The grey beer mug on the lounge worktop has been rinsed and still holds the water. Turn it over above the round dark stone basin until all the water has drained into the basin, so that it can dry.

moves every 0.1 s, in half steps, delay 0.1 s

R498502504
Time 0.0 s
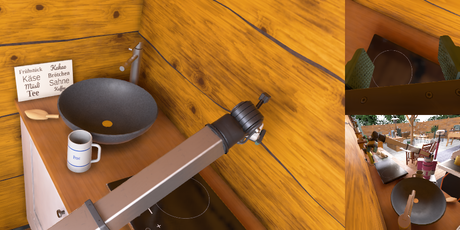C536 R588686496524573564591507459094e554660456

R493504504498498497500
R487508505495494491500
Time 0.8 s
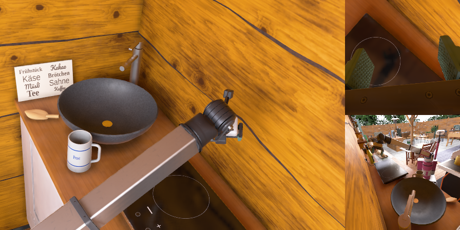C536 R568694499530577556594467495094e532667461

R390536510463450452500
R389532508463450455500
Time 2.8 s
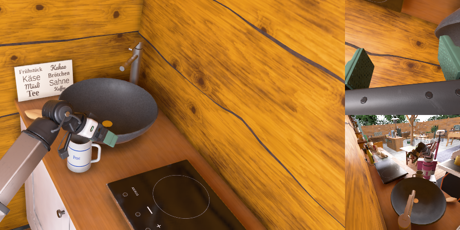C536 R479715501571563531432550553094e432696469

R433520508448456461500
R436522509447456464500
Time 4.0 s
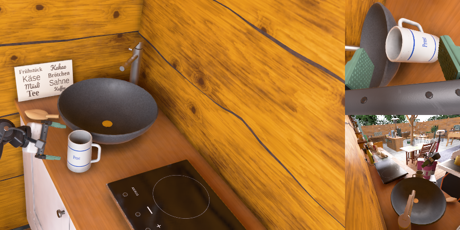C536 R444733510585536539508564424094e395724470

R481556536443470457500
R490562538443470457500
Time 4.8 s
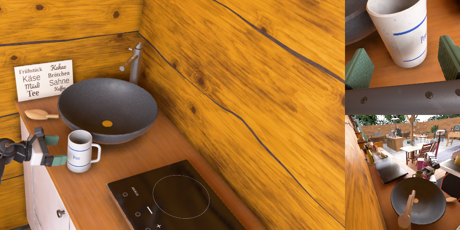C536 R445751521585522547548500412094e395745477

R499504503
hold
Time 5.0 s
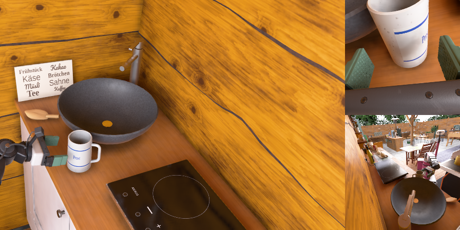C536 R445751521585523547549500413094e395745477

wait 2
R498504504
R496506505
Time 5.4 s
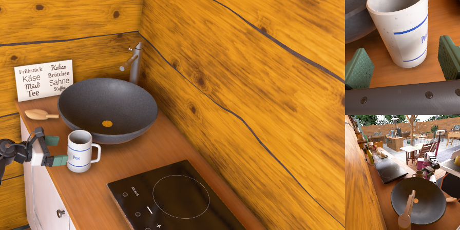C536 R445751521585523547548500413094e395745477

hold
hold
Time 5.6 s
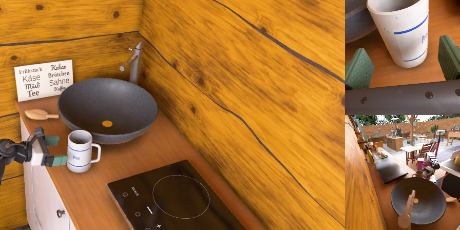C536 R444751522585523547548500413094e395746477

R499504503
hold
R500504504
R512508509
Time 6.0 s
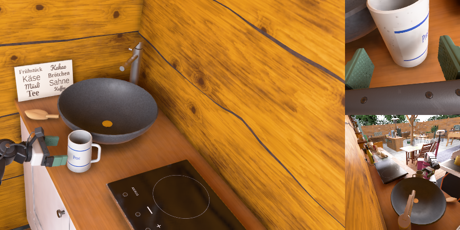C536 R445751522585523547548500413094e395746477

R528514516
R546518524
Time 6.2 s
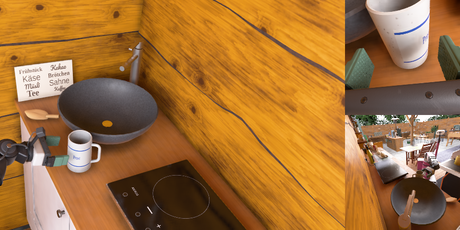C536 R447752523585523547548500413094e398746479

R557520532499500498500
R555520531
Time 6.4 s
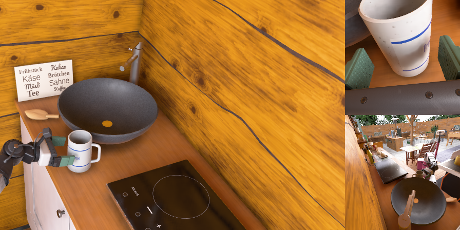C536 R453754526585522547549500413094e403748482

R545518527
R530512520
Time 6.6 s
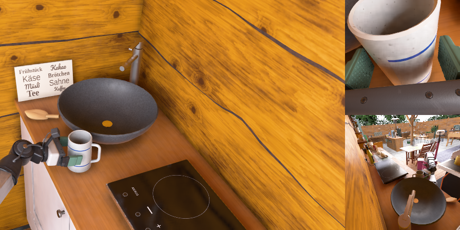C536 R458755529585522547549500413094e407749484

R517508513
hold
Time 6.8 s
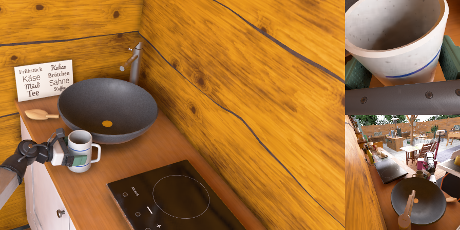C536 R461756530585522547549500413094e409750486

R502504503
hold
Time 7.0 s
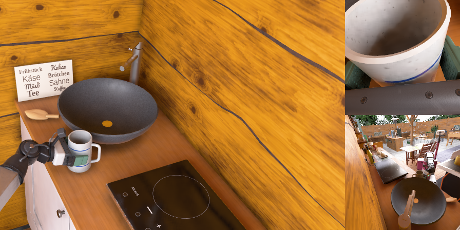C536 R461756530585522547548500413094e410750486

hold
R498504501500500500460
R498504501500500500460
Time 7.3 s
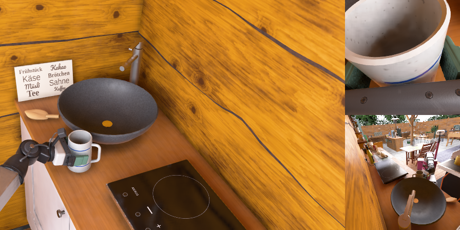C536 R461756530585522547548500413086e410750486

R498504504500500500460
R498504504500500500490
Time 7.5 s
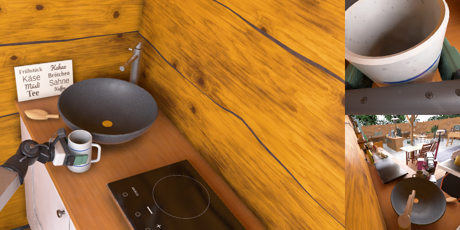C536 R461756530585522547549500413086e410750486

R498504504500500500490
R499504503500500500490
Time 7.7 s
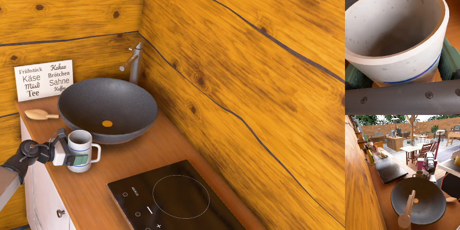C536 R461756530585522547548500413086e410750486

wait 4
R497496499
R495486496
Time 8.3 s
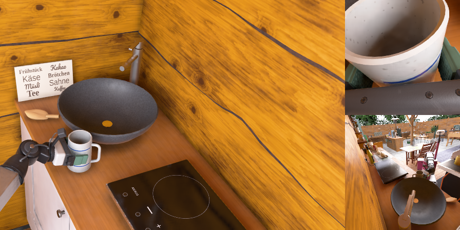C536 R461756530585523547548500413086e410750486

R493466488
R492448482
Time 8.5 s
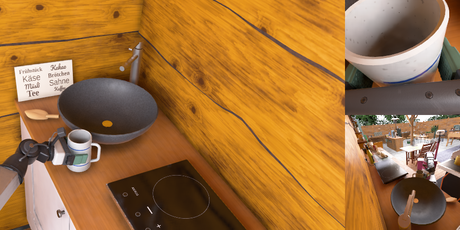C536 R460753528585523547548500413086e409747484

R491428480
R493414483
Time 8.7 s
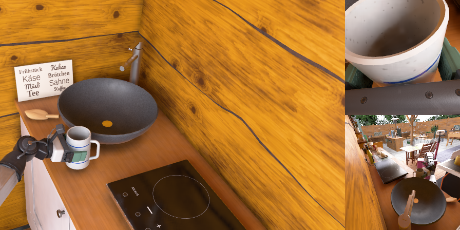C536 R460745526585523547548500413086e408740482

R495408491
R495412496
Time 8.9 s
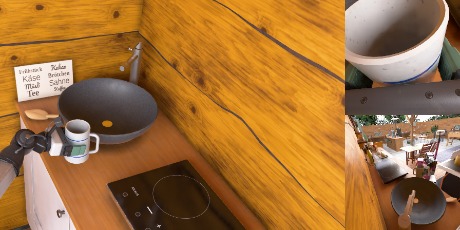C536 R459736524585523547549500413086e408732481

R497430502502500499500
R497454506
